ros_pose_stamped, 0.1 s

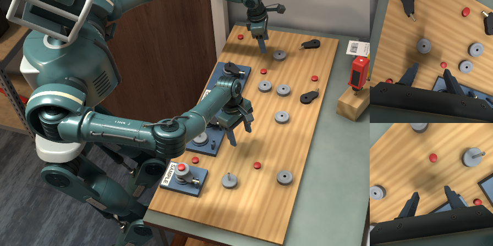R 524 -42 82, 13 -11 -99, -64 -77 0, 63. L 606 371 112, 18 -1 -98, -11 -99 -1, 63. Base. Camera 598 -1097 1390, -15 64 -75, 99 9 -12
right_pose: {position: {x: 0.5239, y: -0.0424, z: 0.0823}, orientation: {x: 0.936, y: -0.342, z: 0.082, w: 0.028}}
right_gripper: {position: 0.0633}
left_pose: {position: {x: 0.6061, y: 0.3708, z: 0.1124}, orientation: {x: 0.994, y: -0.056, z: 0.089, w: 0.001}}
left_gripper: {position: 0.0627}
base: {forward: 0.0000, left: 0.0000, turn_left: 0.000}

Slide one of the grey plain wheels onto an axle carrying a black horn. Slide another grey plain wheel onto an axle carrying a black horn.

right_pose: {position: {x: 0.5716, y: -0.0863, z: 0.0830}, orientation: {x: 0.947, y: -0.295, z: 0.123, w: 0.039}}
left_pose: {position: {x: 0.6489, y: 0.3909, z: 0.0920}, orientation: {x: 0.987, y: 0.009, z: 0.160, w: -0.006}}
base: {forward: 0.0001, left: 0.0000, turn_left: 0.000}
